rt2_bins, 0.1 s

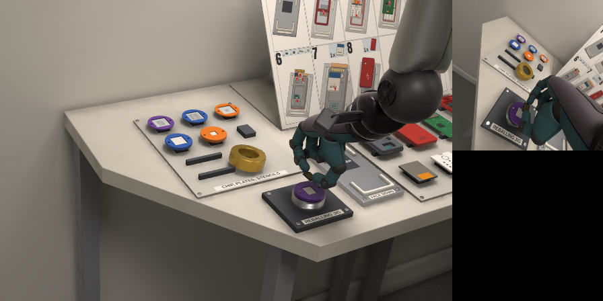R 427 118 50, 5 2 -100, 100 3 5, 6, tips 18 32 106, 18 61 107, 6 44 64, -10 42 58, -21 41 52. Base. Camera -221 682 608, 72 -46 -53, -49 -87 9

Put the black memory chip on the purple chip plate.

0 128 128 127 128 129 127 255 128 128 128 128 128 128 128 128 128 128 128 128 128 128 128 128 128 128
